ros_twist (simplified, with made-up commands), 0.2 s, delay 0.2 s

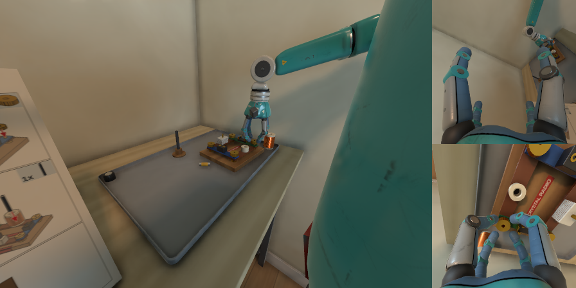R 324 -530 66, 1 0 -100, 87 -49 1, 31, tips 0 -22 123, 22 0 123, 0 23 123, -22 0 123. L 338 -20 424, 28 -96 -7, -92 -25 -29, 126, tips 0 73 123, 73 0 123, 0 -73 123, -73 0 123. Base. Head -51 24. Camera 134 -72 253, 57 -71 -41, -78 -62 0

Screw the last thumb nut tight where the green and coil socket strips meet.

right_twist: {linear: {x: 0.003, y: -0.001, z: -0.030}, angular: {x: -0.03, y: -0.02, z: 0.54}}
right_gripper: {position: 0.031}
right_thumb: {thumb_x: 0.000, thumb_y: 0.000, thumb_z: 0.000}
right_index: {index_x: 0.000, index_y: 0.000, index_z: 0.000}
right_middle: {middle_x: 0.000, middle_y: 0.000, middle_z: 0.000}
right_ring: {ring_x: 0.000, ring_y: 0.000, ring_z: 0.000}
left_twist: {linear: {x: 0.000, y: 0.000, z: 0.000}, angular: {x: 0.00, y: 0.00, z: 0.00}}
left_gripper: {position: 0.126}
left_thumb: {thumb_x: 0.000, thumb_y: 0.000, thumb_z: 0.000}
left_index: {index_x: 0.000, index_y: 0.000, index_z: 0.000}
left_middle: {middle_x: 0.000, middle_y: 0.000, middle_z: 0.000}
left_ring: {ring_x: 0.000, ring_y: 0.000, ring_z: 0.000}
cmd_vel: {linear: {x: 0.000, y: 0.000}, angular: {z: 0.00}}
head: {pan: 0.00, tilt: 0.00}
